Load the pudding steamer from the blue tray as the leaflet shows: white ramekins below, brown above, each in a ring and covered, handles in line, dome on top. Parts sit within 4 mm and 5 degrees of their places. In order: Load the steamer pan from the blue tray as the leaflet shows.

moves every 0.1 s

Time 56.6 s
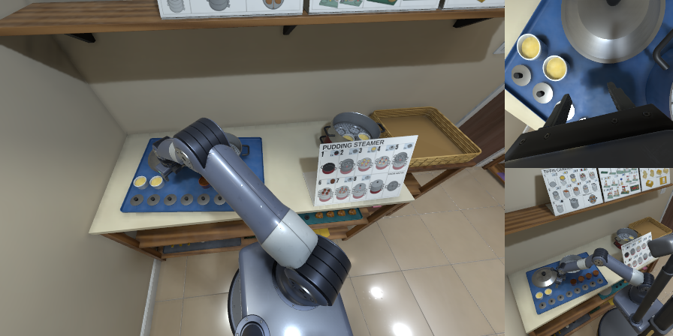C554 R408683373476596516555500584070e474576320 E494554

R487503496
R494500498500499500500
hold
R501499499
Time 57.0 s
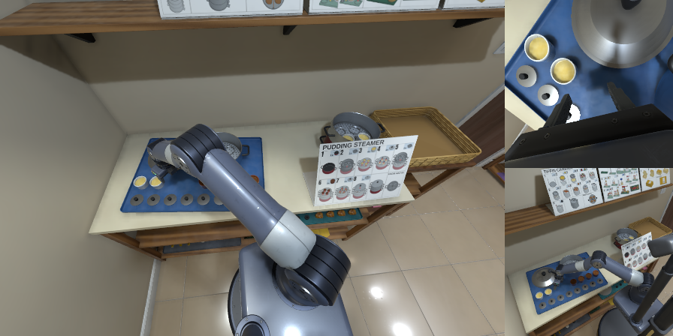C554 R404684372475596515552500585070e472579319 E494554

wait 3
R502499499
R503499499
hold
hold
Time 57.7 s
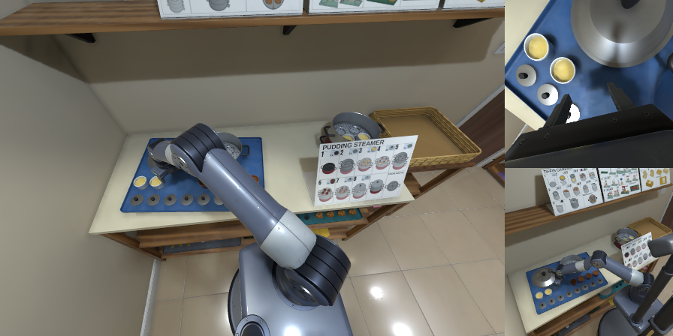C554 R404684372475596515552500585070e472578319 E494554

hold
B500504500
B500517500
B500532500
B500542500
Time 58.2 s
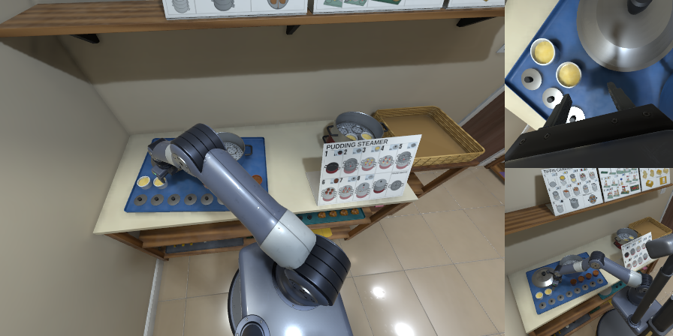C554 R404684372475596515552500585070e471579319 E494554

B500542500
B500532500
B500516500
hold
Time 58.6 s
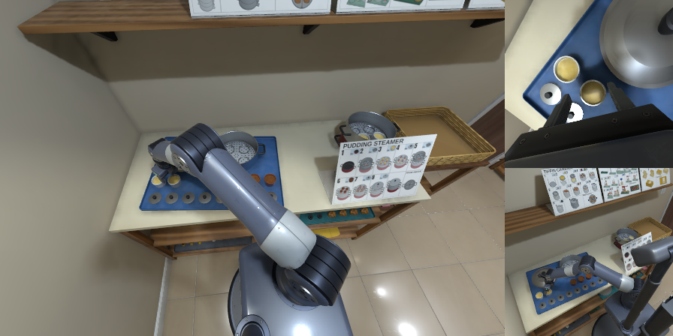C554 R405684372475596515552500585070e474578319 E494554

hold
hold
R499500499
hold
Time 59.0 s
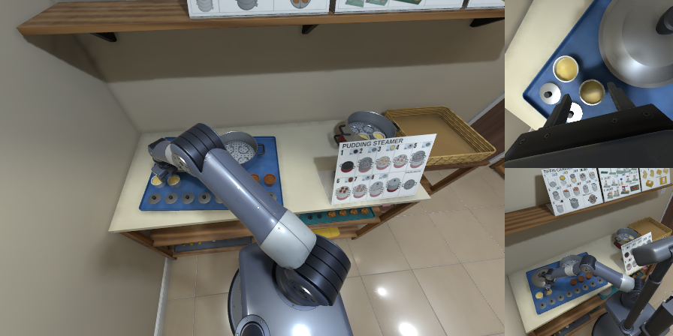C554 R404684372475596515552500585070e472578319 E494554

hold
R501503499
R501508499
R502516500
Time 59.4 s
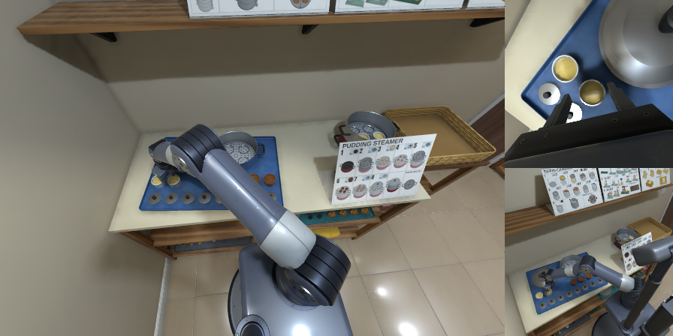C554 R404686372475596515552500585070e472580320 E494554

R502522500
R502524500
R501520500
R501513499
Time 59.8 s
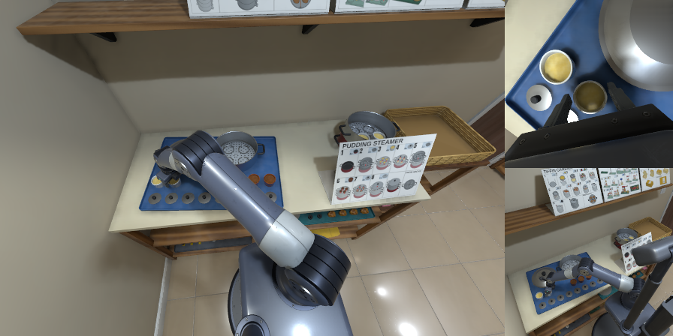C554 R405695372475596515552500585070e470586321 E494554

R501508499
hold
hold
R501499499501500501460
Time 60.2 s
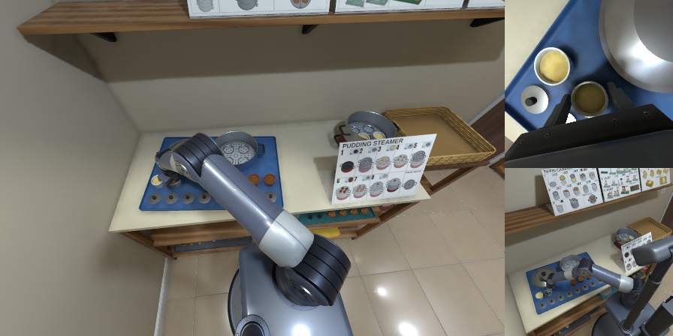C554 R405698372475596515552500585070e470588322 E494554

R501499499500500501460
R501499499500500500460
R501499500500500500460
R501499499500500500490
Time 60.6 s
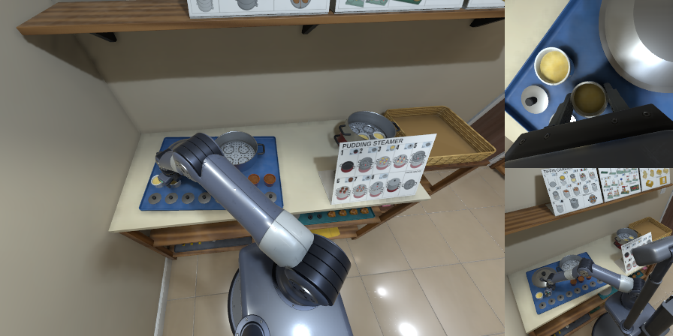C554 R405698372475596515552500585058e470588322 E494554

R501499499500500500490
R501499499500500500490
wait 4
R501494500
R501487500
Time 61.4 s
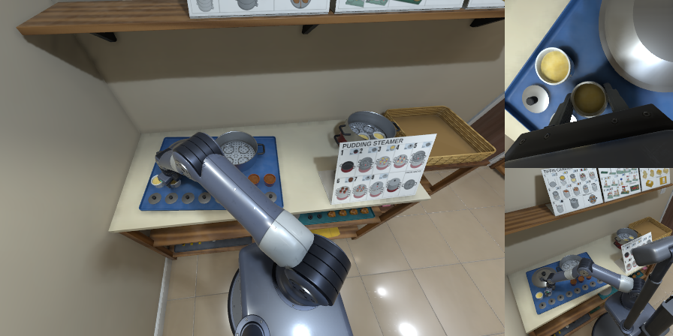C554 R405696372475596515552501585058e470587321 E494554

R501474500
R503466500500501500500
R510462503500504500500
R519466506500508500500
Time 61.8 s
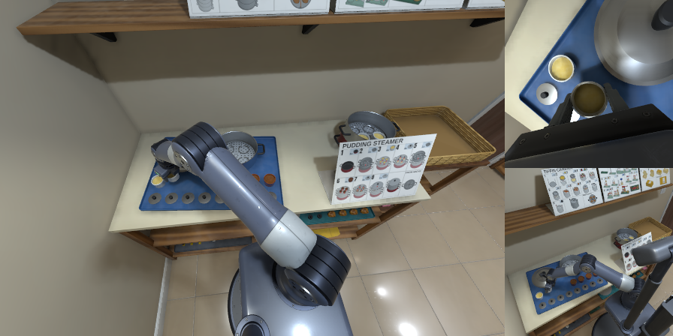C554 R407683373475595516556500583058e473578320 E494554

R532474512500511500500
R543483516500512500500
R550489518500513500500
R552491519500513499500
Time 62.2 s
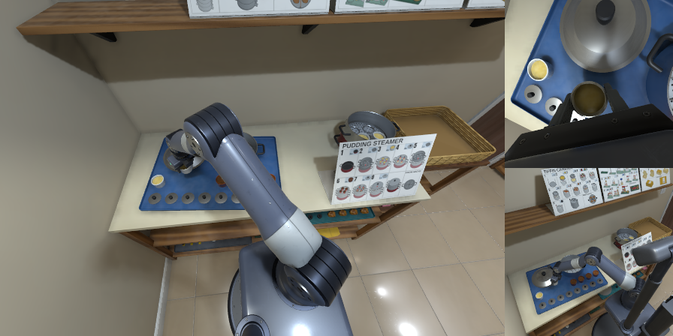C554 R426676380479595520570501571058e482567321 E494554

R553492520500513499500
R554492520500514500500
R553492520500514500500
R553491519500513500500
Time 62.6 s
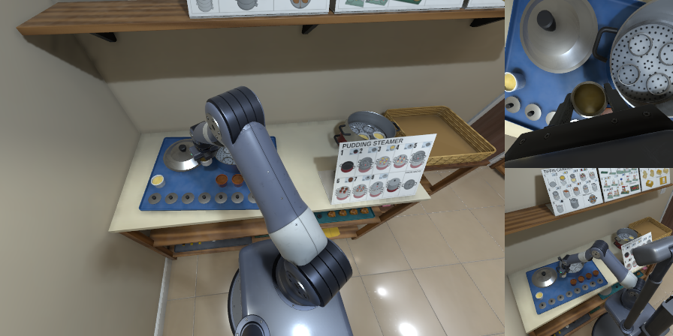C554 R449673390483596524583501555058e493560325 E494554

R553491519501513500500
R553491519501514500500
R554492520500514499500
R554492520500513499500
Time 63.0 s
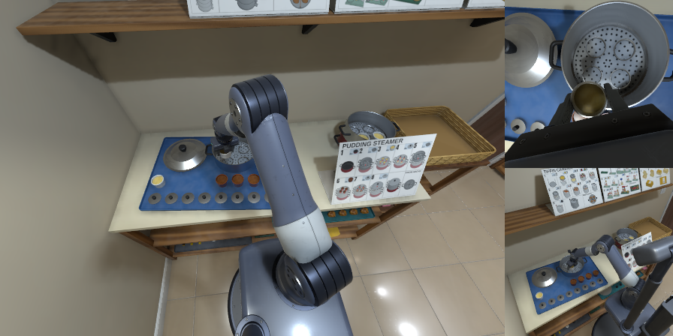C554 R472670398489596527593500537058e504555328 E494554

R553492519500513500500
R554491519500514500500
R554491519500514500500
R553492519500513500500
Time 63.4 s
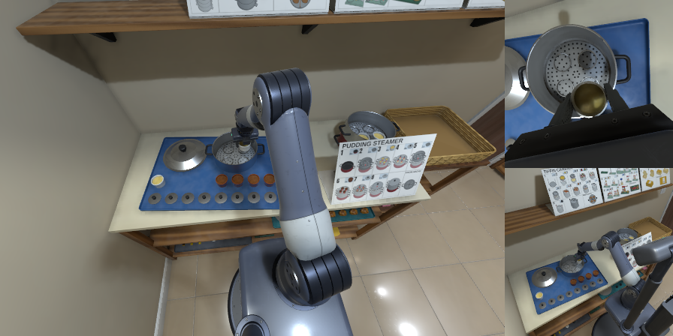C554 R495667407494596529598501517058e515553330 E494554

R554492519500513500500
R553492519500514499500
R553491519501514499500
R554491519501513500500
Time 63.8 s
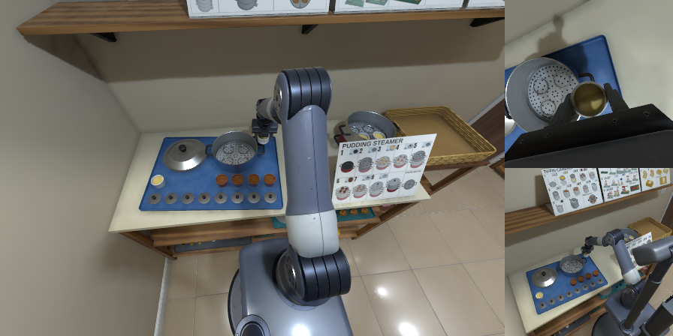C554 R518663416501595530600500497058e526554333 E494554

R554492518500513500500
R553492519500514500500
R553492519500514500500
R554491519500513500500
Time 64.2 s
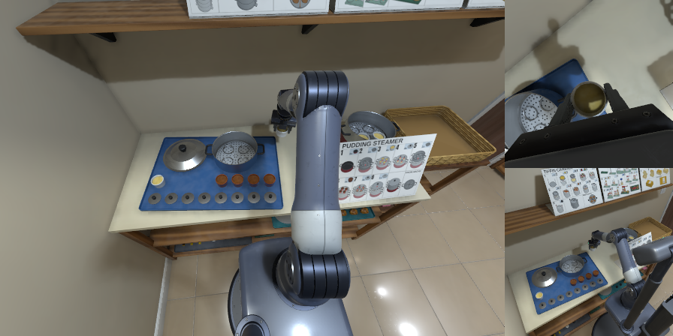C554 R541661424506596528597501477058e536557337 E494554

R553492518501513499500
R553491518501514499500
R553492518500514500500
R553492518500513500500
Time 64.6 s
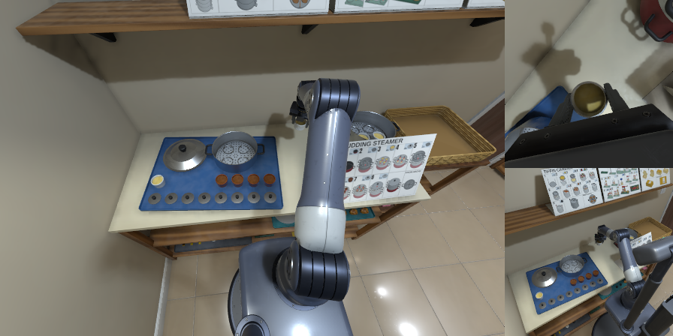C554 R565657433512596527590501457058e546563341 E494554

R553492519501513500500
R551492518501513499500
R544493515500512499500
R536494512500509500500
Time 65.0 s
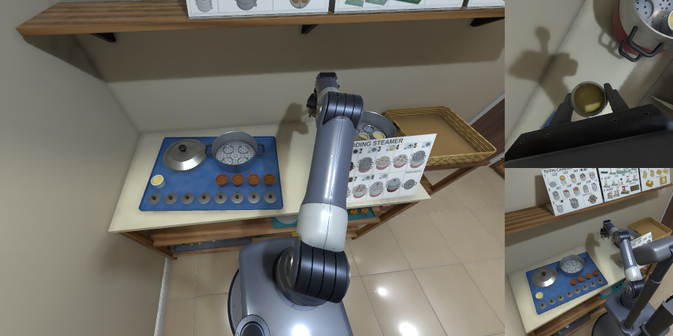C554 R585654440517596524581500441058e555575346 E494554

R525495508501506500500
R515497504501504500500
R507497502
hold
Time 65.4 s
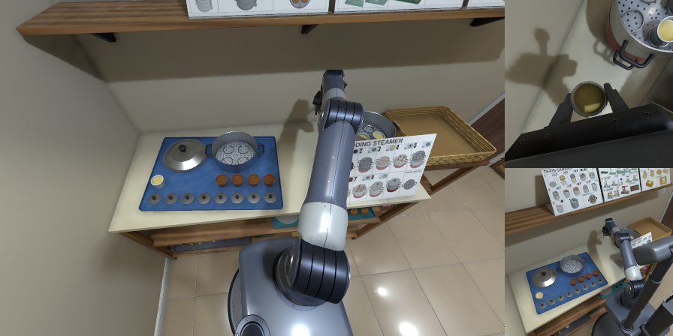C554 R591654442518596524578501437057e559581348 E494554

hold
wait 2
R499499499
R498499499
hold
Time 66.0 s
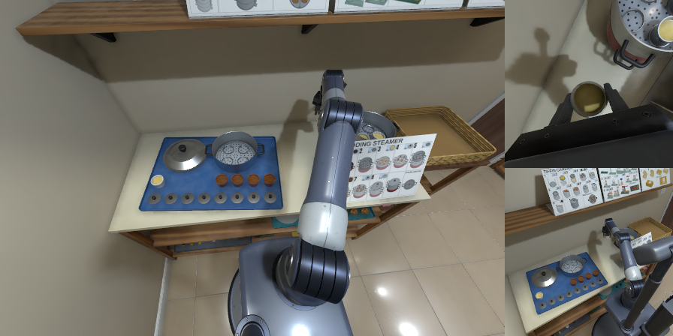C554 R591654442518595524578501438058e558581348 E494554

hold
hold
B500497500
B500489500
B500478500
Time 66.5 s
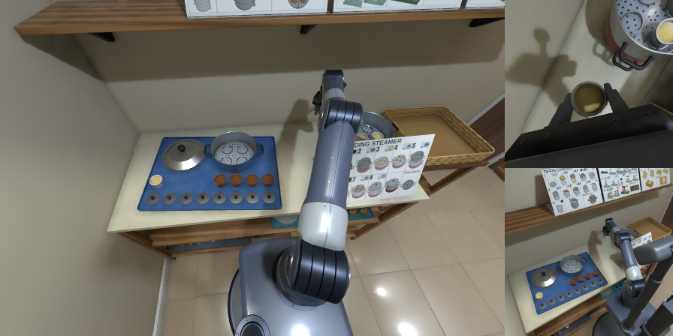C554 R591653442518595524578501438058e558581348 E494554

B500466500
B500456500
B500448501
B500442501
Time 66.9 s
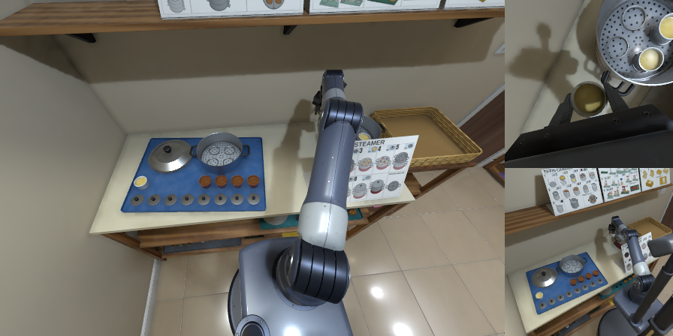C554 R591654442518595524578501438057e556581348 E494554

B500437501
B499435500
B499435500
B500437500
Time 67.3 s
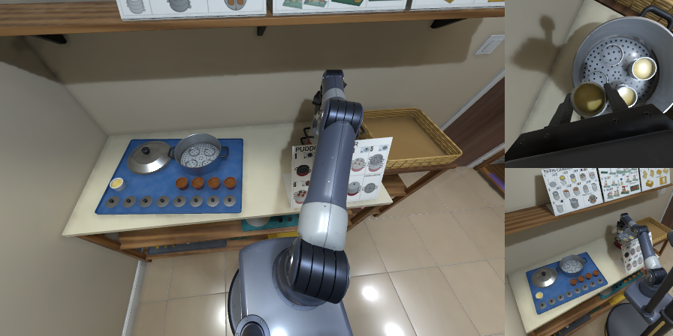C554 R591654442518595524578501438058e555581348 E494554

B500442500
B500448501
B500457501
B500467500
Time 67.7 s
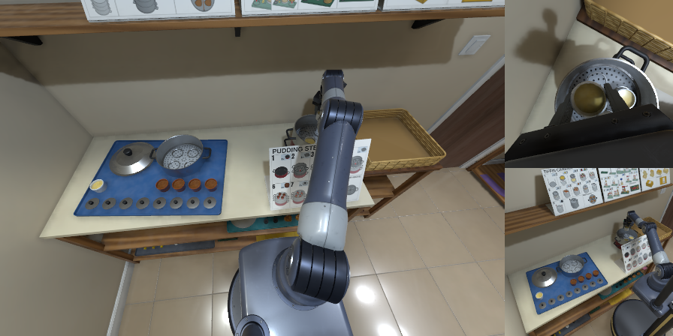C554 R590654442518596524578501438058e556581348 E494554

B500477500
R498498499500500499500 B500488500
hold
hold
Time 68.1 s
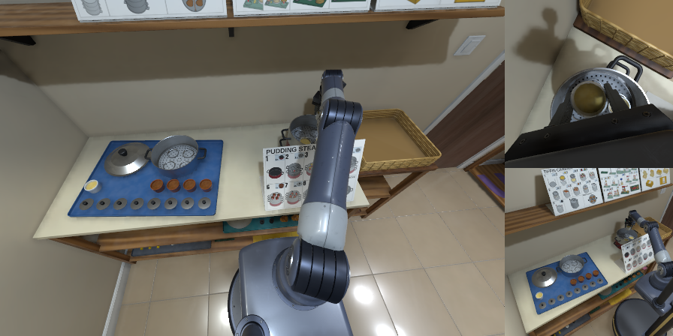C554 R590654442518595524578500438058e558581348 E494554

hold
hold
hold
hold
R499503499
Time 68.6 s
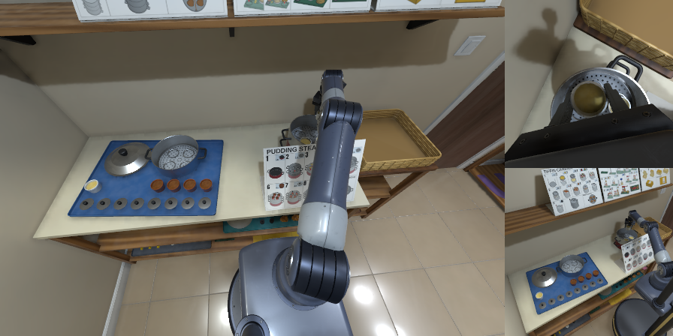C554 R591654442518595524578500438057e558581348 E494554

R499508498
R498517498
R498524497
R498531498
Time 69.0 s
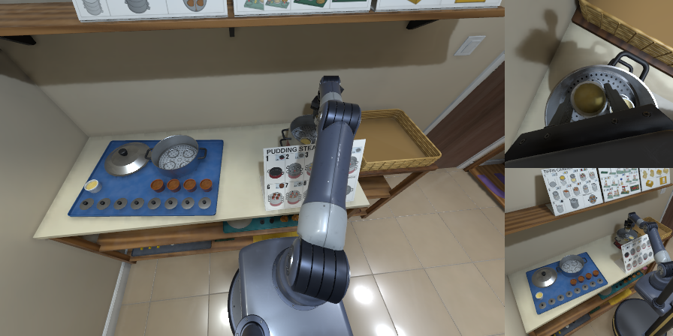C554 R590661442518595524578500438057e558583349 E494554

R498535498
R499532498
R500525499500500500500
R500516499
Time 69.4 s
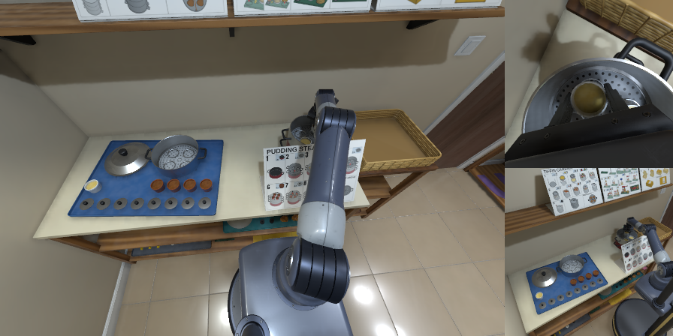C554 R590675442518595523578500438058e559590351 E494554

R500510499
R500505499
R500503499500500500512
hold
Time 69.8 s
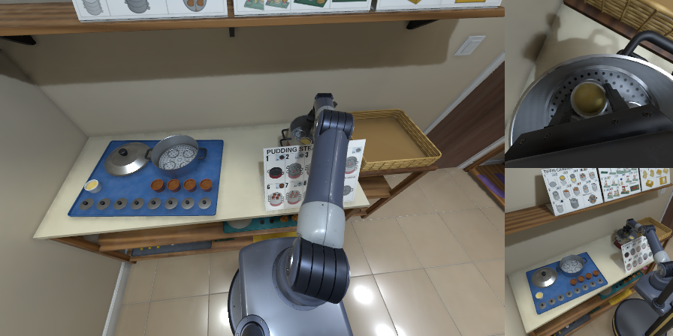C554 R590678442518595523578500437063e559592352 E494554

hold
hold
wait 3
R500500499
hold
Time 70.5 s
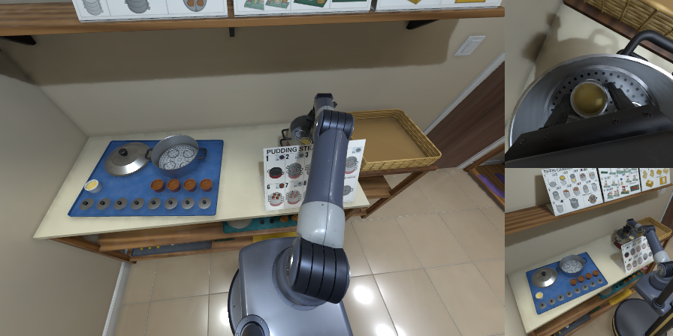C554 R590679442518596523578500437070e559592352 E494554

hold
hold
R500494498
R500487498
R500476499
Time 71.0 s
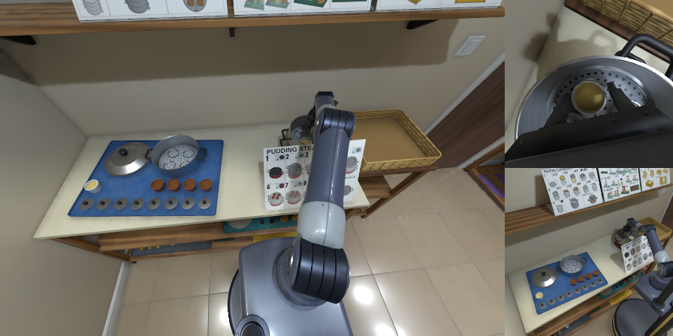C554 R590675441518596523578500438070e559590351 E494554

R500468499
R498460499500499500500
R495457498500497500500
R486464495500495500500
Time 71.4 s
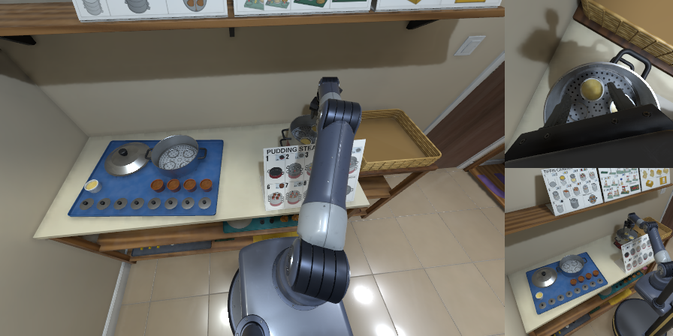C554 R588658441518595524580500440070e558581348 E494554

R476476491500494500500
R464487487500492500500
R456495484500490500500
R450500482500489500500
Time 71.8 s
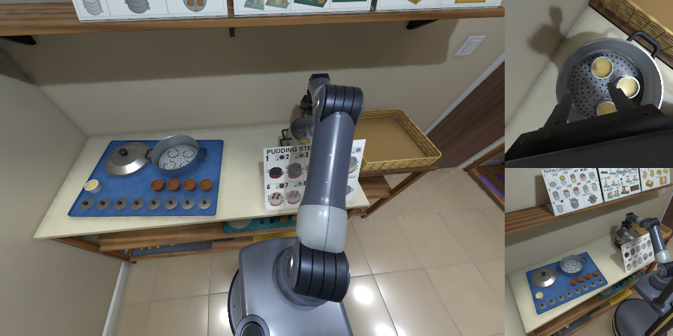C554 R572654436515595526587500451070e551568343 E494554

R448501481500489500500
R447501481499489500500
R448502481499490501500
R448502481500490501500
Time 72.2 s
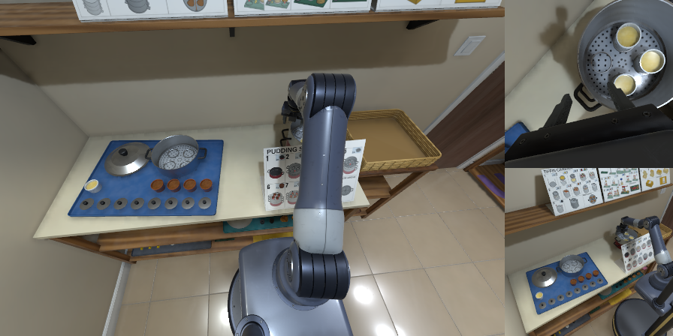C554 R549655428510596528594500465070e541559338 E494554

R449501481500489500500
R449502481500489500500
R448504482500490501500
R449505482500490501500
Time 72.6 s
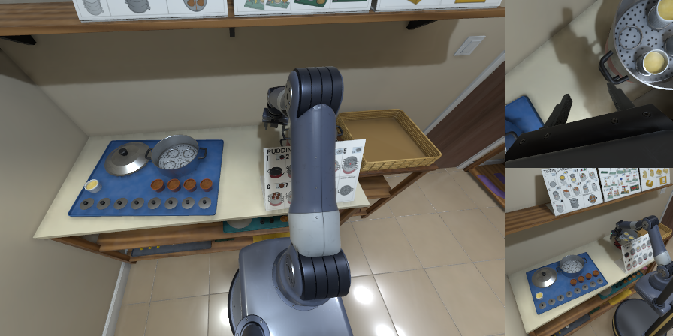C554 R526657420505595529598500481070e531553334 E494554

R449506481500489500500
R449505481500489500500
R449505481500490500500
R450506481500490500500
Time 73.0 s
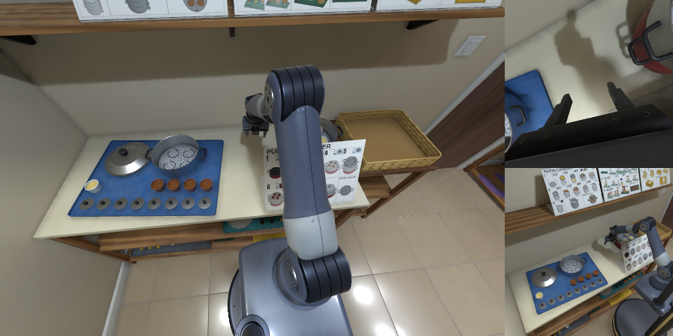C554 R503660412501595530600500497070e521552330 E494554

R449506481499489501500
R449506481499489501500
R449506481500489500500
R449506481500489500500
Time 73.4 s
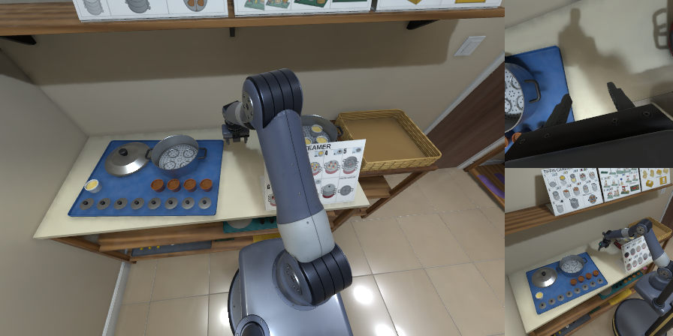C554 R481663404497596529599499513070e511552328 E494554

R449506481500489501500
R449506481500490501500
R449505481500490500500
R450505481500489500500
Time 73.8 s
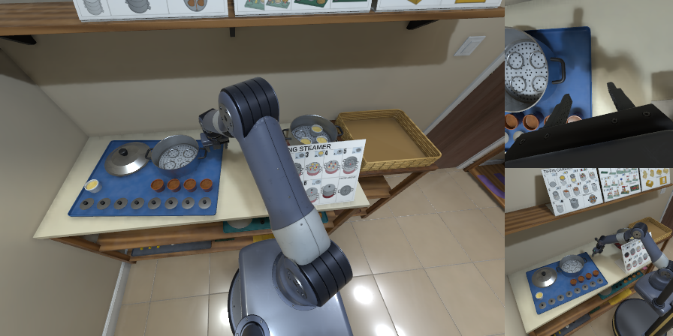C554 R458665396492596528596499529070e500555325 E494554

R449506481500489501500
R449506481500489501500
R449505481500489501500
R450505481500489500500
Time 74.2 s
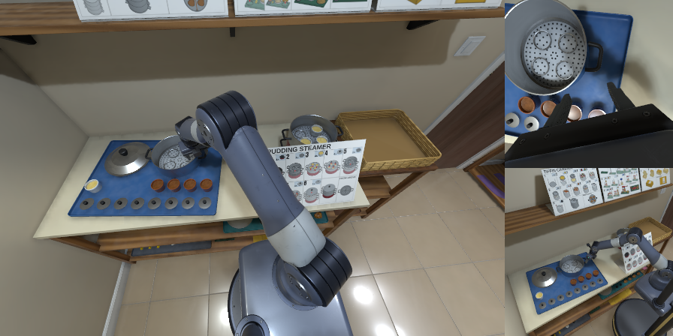C554 R436668389487596526590500544070e489561322 E494554

R450506481500489500500
R449506481500489501500
R449505481500490501500
R449505481500490501500
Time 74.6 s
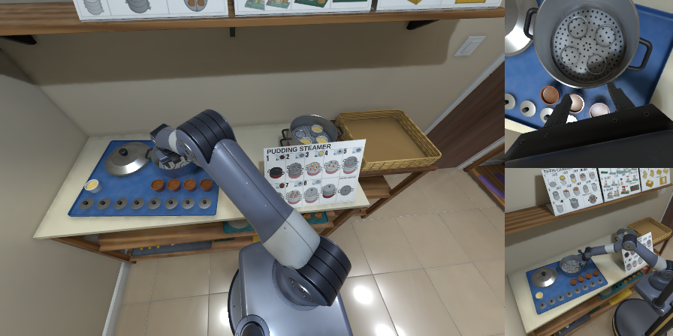C554 R413671381483596524582500558070e478569319 E494554

R452505482500490501500
R458505484500491500500
R466504486500492500500
R477502491501495501500
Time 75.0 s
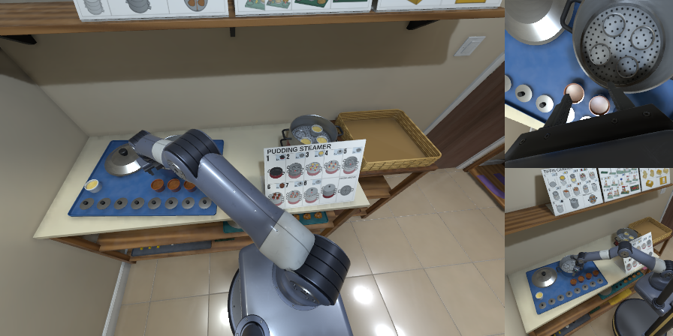C554 R396674374481596521574500568070e469580316 E494554

R487500495501497501500
R494499497
hold
hold
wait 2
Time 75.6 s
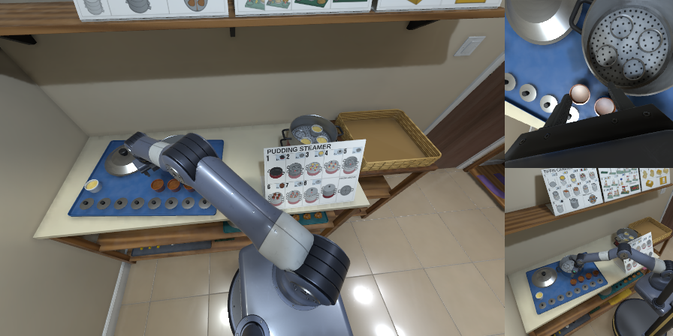C554 R393674373480595522572500569070e468582316 E494554

hold
R502499500
hold
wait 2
B500502500
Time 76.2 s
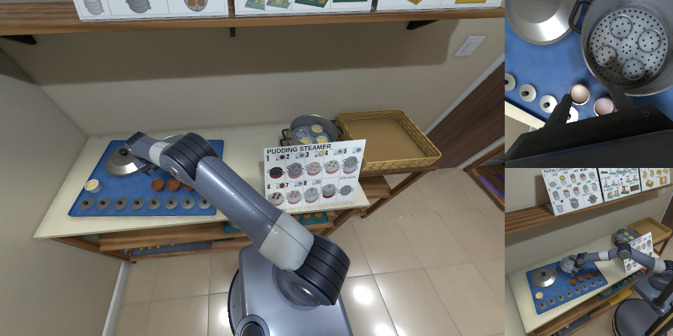C554 R393674374480595522572500569070e468582316 E494554

B500510500
B500521500
B500532500
B500542499
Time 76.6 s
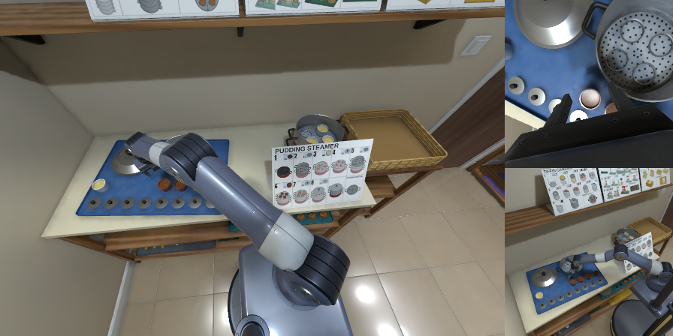C554 R393674373480595522572500569070e469582316 E494554

B500550499
B500556499
B499562500
B499566500
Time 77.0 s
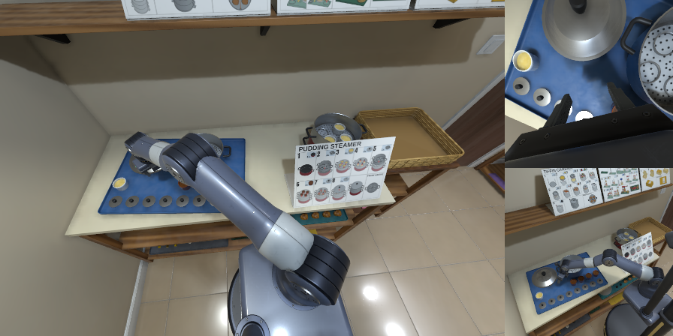C554 R393674373480595522572500569070e471582316 E494554

B500567499
B500566499
B500563499
B500559500
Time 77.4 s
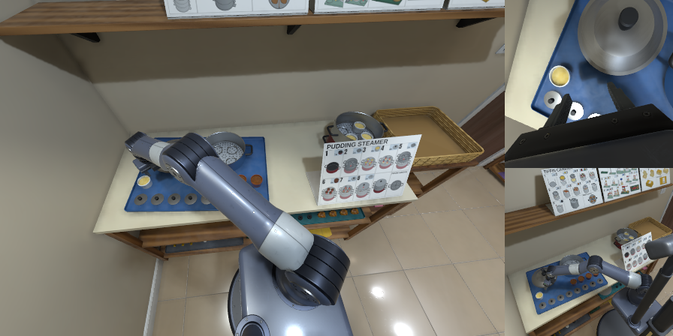C554 R393674374480595522572500569070e471582316 E494554

B500553500
B500544500
B500536499
B499526499
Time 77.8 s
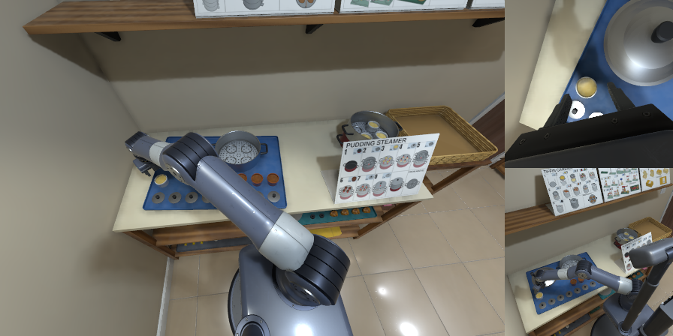C554 R394674374480595522572500569070e470582316 E494554

B499515500
hold
hold
hold
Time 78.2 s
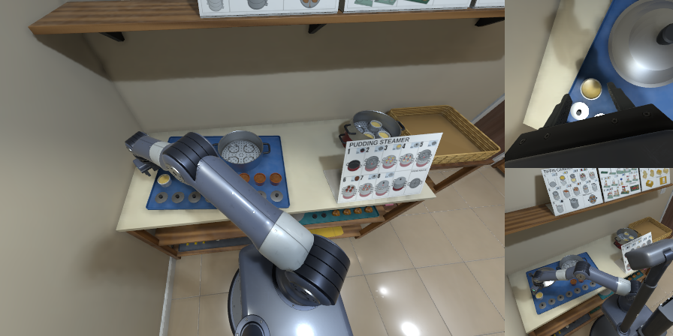C554 R393674374480595522572500569070e468582316 E494554

hold
R500504499
R501509499
R500518499
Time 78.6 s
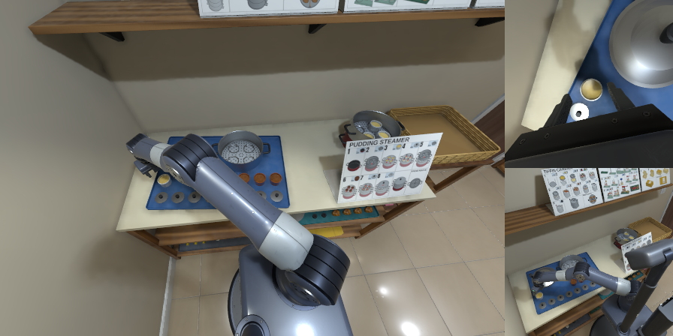C554 R393677374480595522572500569070e467583316 E494554

R499526499
R500533499
R501536499
R501531499
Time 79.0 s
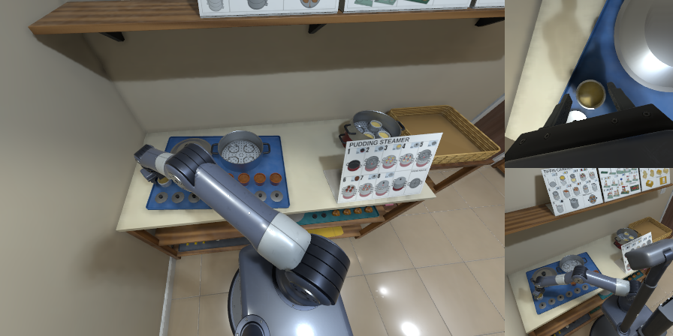C554 R393692373480596522572500569070e465592317 E494554

R500524500
R501515500
R501508499
R501502499
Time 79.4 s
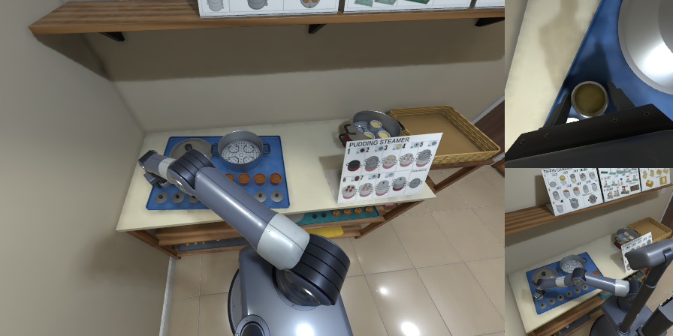C554 R393698373480595522572500569070e464598318 E494554

hold
R501499500500500500460
R501499499500500500460
R501499499500500500460
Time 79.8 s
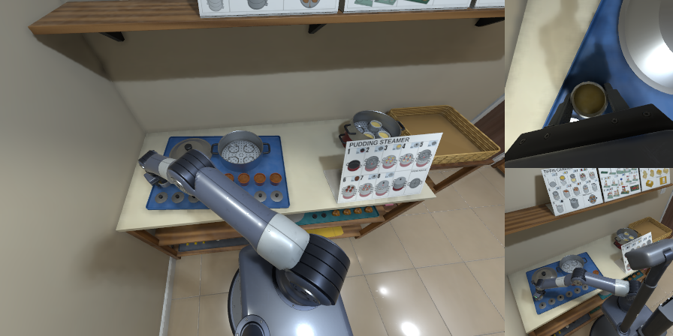C554 R393698373480596522572500569059e464599318 E494554

R501499499500500500490
R501499500500500500490
R501499500500500500490
hold
hold
R501499499
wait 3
R501494499
R501487499
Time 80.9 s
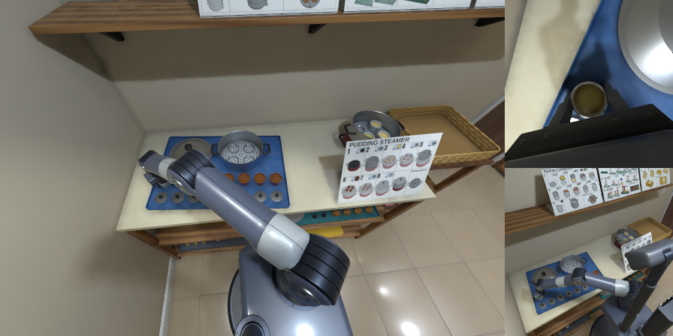C554 R393697373480596522572500569058e464598318 E494554

R501476500
R503467500
R509463502
R516465505
